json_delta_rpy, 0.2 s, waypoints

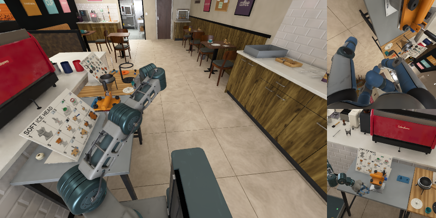R -20 -677 302, 22 -71 -67, 27 -62 74, 51, tips 0 -94 158, 13 0 159, 0 -24 98, -18 0 161. Base. Head -98 39. Camera -71 78 723, -10 -77 -64, -99 13 0

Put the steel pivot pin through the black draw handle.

{"arm": {"position": {"x": 0.8, "y": -0.1, "z": 0.2}, "grip": 0.31, "thumb": {"thumb_x": 0.0, "thumb_y": 0.7, "thumb_z": 0.3}, "index": {"index_x": -9.1, "index_y": 0.0, "index_z": -4.4}, "middle": {"middle_x": 0.0, "middle_y": 0.3, "middle_z": 0.4}, "ring": {"ring_x": 7.7, "ring_y": 0.0, "ring_z": -3.2}}, "base": {"forward": 9.7, "left": -0.2, "turn_left": -2.3}}
